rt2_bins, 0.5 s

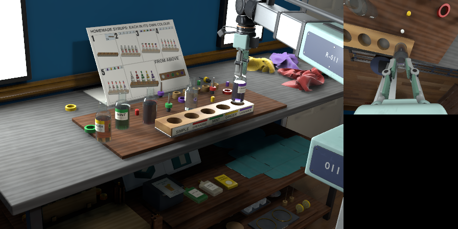R -208 -636 171, 0 0 -100, -97 -25 0, 24. Base. Camera 900 277 588, -60 -69 -39, -77 64 5

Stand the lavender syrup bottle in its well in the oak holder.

0 128 128 108 128 128 128 255 128 128 128
